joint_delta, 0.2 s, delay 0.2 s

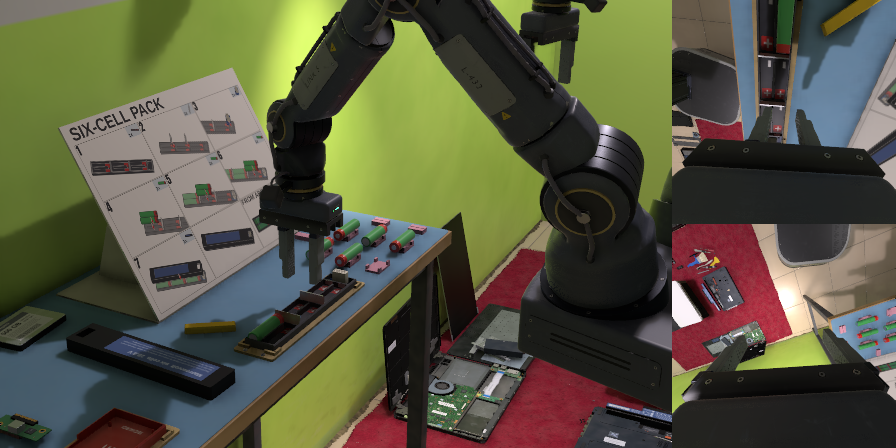R joints -7 9 5 105 -21 72 20, 393 -210 245, 0 0 -100, 0 100 0, 110. L joints 22 30 8 105 -34 44 -66, 436 328 54, 0 -1 -100, 96 26 0, 34. Torso joints 498. Base. Camera -486 1208 637, 65 -67 -37, -72 -70 0

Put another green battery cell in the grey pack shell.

R500500500500500500500500 L376558503473489518634500 B500500500
